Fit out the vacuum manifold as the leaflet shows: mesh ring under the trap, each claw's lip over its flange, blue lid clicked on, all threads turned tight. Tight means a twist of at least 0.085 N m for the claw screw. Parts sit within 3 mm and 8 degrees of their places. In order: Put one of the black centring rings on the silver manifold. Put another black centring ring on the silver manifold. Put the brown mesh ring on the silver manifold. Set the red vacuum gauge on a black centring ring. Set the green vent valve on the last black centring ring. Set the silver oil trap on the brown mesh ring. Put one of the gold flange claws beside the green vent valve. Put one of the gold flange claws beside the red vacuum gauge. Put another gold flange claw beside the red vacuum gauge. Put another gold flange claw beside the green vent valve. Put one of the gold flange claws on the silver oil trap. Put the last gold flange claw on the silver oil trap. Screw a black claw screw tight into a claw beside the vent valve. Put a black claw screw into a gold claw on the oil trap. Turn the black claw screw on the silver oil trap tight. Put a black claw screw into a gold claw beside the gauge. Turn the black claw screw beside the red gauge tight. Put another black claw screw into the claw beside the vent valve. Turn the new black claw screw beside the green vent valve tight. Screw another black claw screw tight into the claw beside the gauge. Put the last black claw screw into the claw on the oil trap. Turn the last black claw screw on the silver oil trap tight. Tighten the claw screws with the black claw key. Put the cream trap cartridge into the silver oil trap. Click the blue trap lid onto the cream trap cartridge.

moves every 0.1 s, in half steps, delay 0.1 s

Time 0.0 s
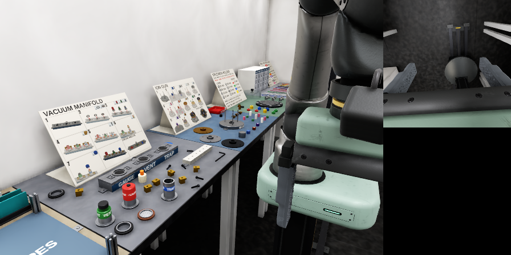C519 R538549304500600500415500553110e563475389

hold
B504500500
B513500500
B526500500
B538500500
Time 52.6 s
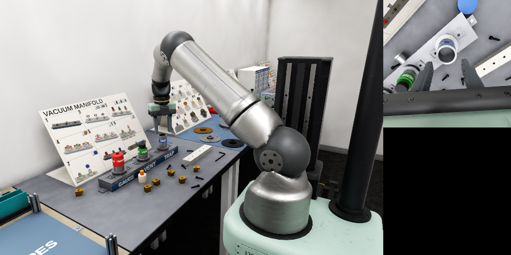C519 R468593513499600500595501530042e489501429

R539500396499580499496
R544498392500584500500
R544498392500584500495
R542500394499584499500
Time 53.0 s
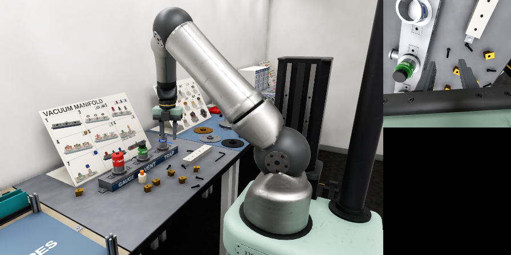C519 R477593490499600500595501470033e489488410

R542502394499582499496
R539502399499576499500
R533504413499568499500
R523522443499546499500
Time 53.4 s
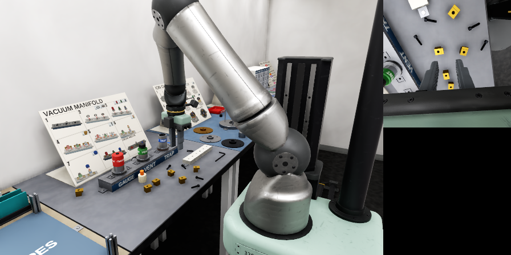C519 R486593467499600500561501421029e492481392

R514544468499524499500
R505570487499510499500
R500582497
R501568501500500500500
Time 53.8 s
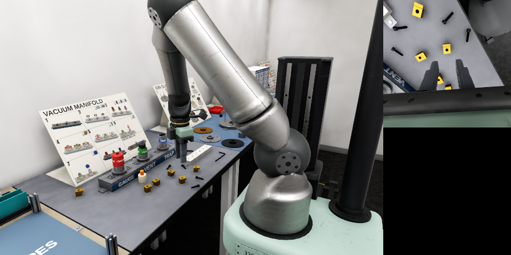C519 R488605461500600500546500411029e486486396

R501544499e478522521
R500520497
hold
hold
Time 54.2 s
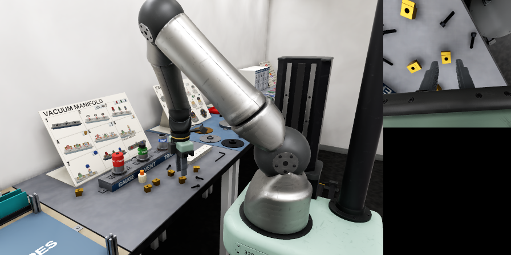C519 R488614461500600500546500411029e483489399

hold
R500518503
R500534503
R499540501
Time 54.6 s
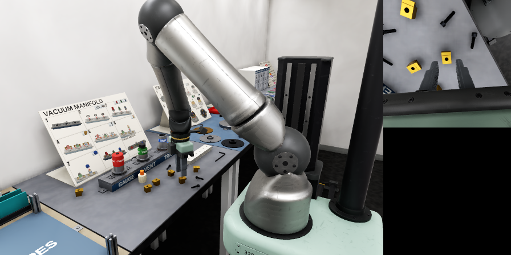C519 R488616461500600500546500411029e482491401

R500536500
R500522500
hold
hold
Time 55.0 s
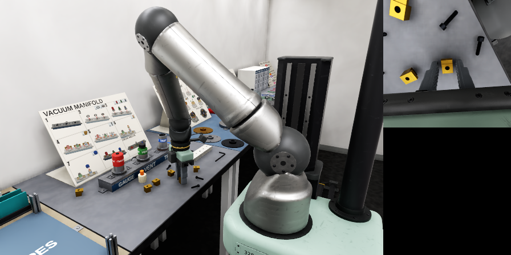C519 R488622461500600500547500411029e480494404

R500500500500500500471
hold
hold
hold
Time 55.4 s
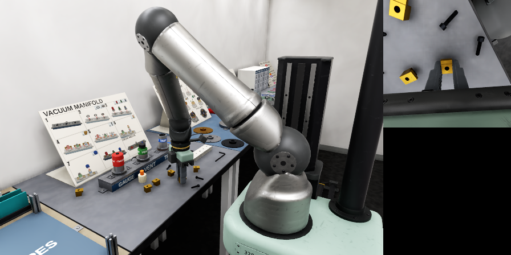C519 R488622461500600500547500411017e480494404

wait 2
R500482500
R500462500
R500438500
R499422501
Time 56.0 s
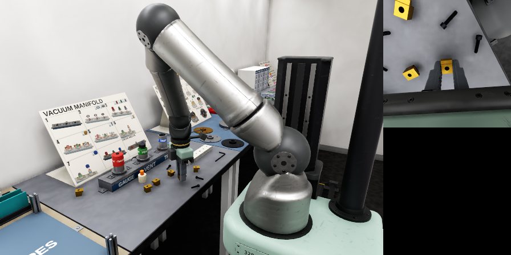C519 R488617461500600500546500411017e483490400

R493424501500498500500
R481440507500494500500
R453466520500484500500
R424488534499474499500
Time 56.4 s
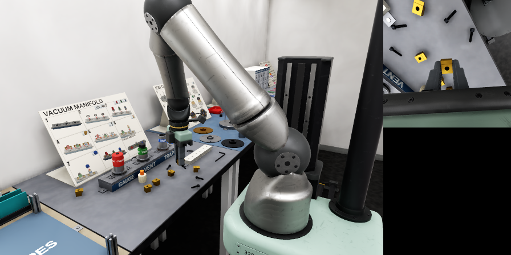C519 R485601463499600500550501413017e487485394

R401498541499468499500
R390500547499466501500
R388500548500464503500
R390502547500464503500
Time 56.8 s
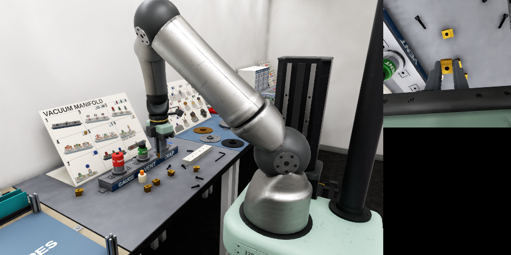C519 R463601472501600499570499428017e478495399

R401502541500468503500
R418508539501474501500
R451526530501484501500
R482546522500492503500
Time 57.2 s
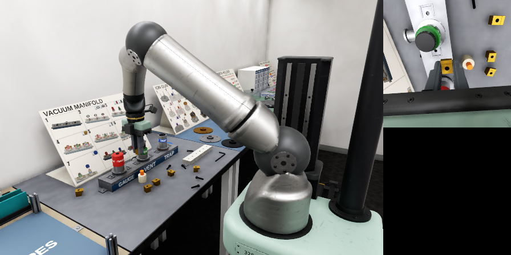C519 R443602481500600499584499445017e472505407

R500546517
R504538510
R503522506
hold
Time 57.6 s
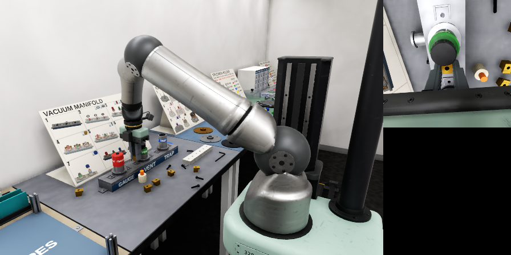C519 R443611484499600499585500447017e471509411

hold
hold
R500502500
R500504500
R500508500
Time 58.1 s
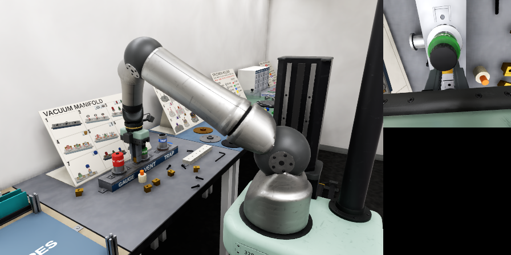C519 R443612484499600499585500447017e471509411

R500508500
R500506500
hold
hold
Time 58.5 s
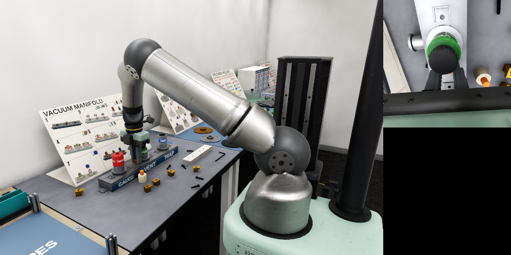C519 R443613484499600499585500447017e471510411

R500500500500498500511
hold
hold
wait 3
R500486500
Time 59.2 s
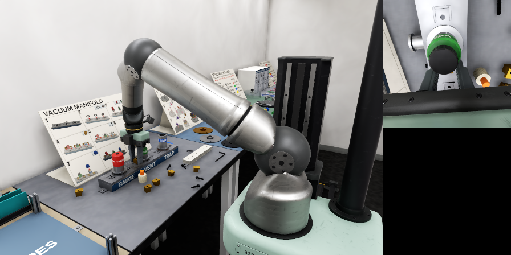C519 R443613484499600499585500448028e471510411

R500470500e502490487
R502454496500502500500
R503446489500504500500
R513458471500508500500
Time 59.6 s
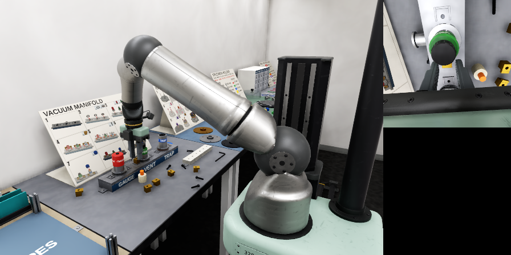C519 R443606484499600499585500447028e472505408

R522480448500514497500
R532494423500522497500
R540498406500528500500
R545500399500528500500
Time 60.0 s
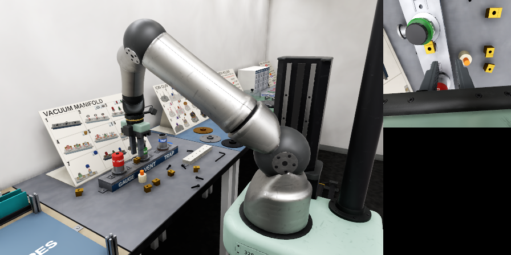C519 R449601470500600499577500436028e476496395

R543502403501528499500
R536506419501524499500
R527512438499518499500
R515534464499510499500
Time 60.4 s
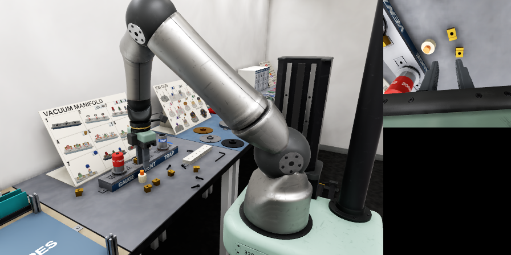C519 R457602451499600501563501422028e481489382

R506552483
R502550496
R500536500500502500500
R500518500
